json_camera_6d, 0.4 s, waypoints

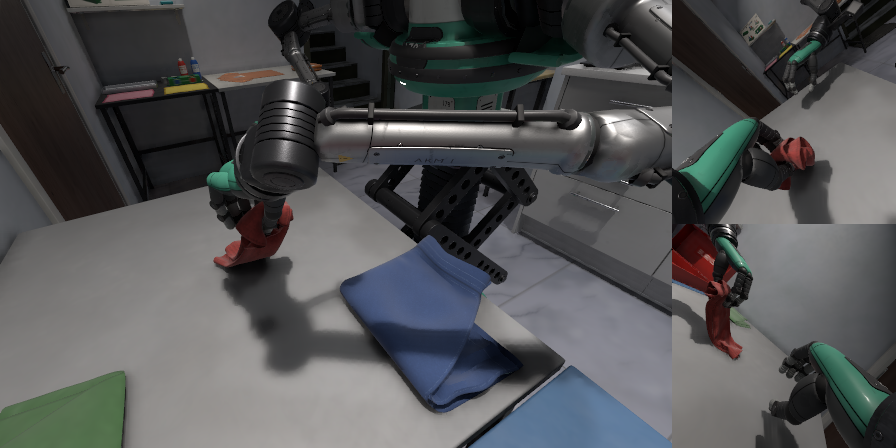R -152 -114 641, -34 93 11, -57 -11 -82, 41, tips 14 19 124, 21 74 125, 4 74 125, -13 75 122, -27 77 110. L -104 -2 431, -11 69 71, 57 63 -52, 7, tips 16 -38 123, 21 -61 126, 4 -59 126, -13 -53 122, -28 -54 109. Base. Camera 487, -5 -82 -57
{"right": {"position": [-0.152, -0.114, 0.641], "rotation": [0.751, 0.343, -0.565, -0.566, -0.107, -0.817], "gripper": 0.041, "thumb": [0.014, 0.019, 0.124], "index": [0.021, 0.074, 0.125], "middle": [0.004, 0.074, 0.125], "ring": [-0.013, 0.075, 0.122], "little": [-0.027, 0.077, 0.110]}, "left": {"position": [-0.104, -0.002, 0.431], "rotation": [0.813, -0.352, 0.465, 0.573, 0.632, -0.523], "gripper": 0.007, "thumb": [0.016, -0.038, 0.123], "index": [0.021, -0.061, 0.126], "middle": [0.004, -0.059, 0.126], "ring": [-0.013, -0.053, 0.122], "little": [-0.028, -0.054, 0.109]}, "base": [0.000, 0.000, 0.000]}

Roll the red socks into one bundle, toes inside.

{"right": {"position": [-0.152, -0.114, 0.641], "rotation": [0.751, 0.343, -0.565, -0.566, -0.107, -0.817], "gripper": 0.041, "thumb": [0.015, 0.019, 0.124], "index": [0.021, 0.074, 0.125], "middle": [0.004, 0.075, 0.125], "ring": [-0.013, 0.075, 0.122], "little": [-0.027, 0.077, 0.110]}, "left": {"position": [-0.110, -0.030, 0.417], "rotation": [0.812, -0.355, 0.464, 0.557, 0.710, -0.432], "gripper": 0.001, "thumb": [0.017, -0.050, 0.120], "index": [0.021, -0.048, 0.122], "middle": [0.004, -0.053, 0.123], "ring": [-0.013, -0.052, 0.122], "little": [-0.028, -0.053, 0.109]}, "base": [0.000, 0.000, 0.000]}
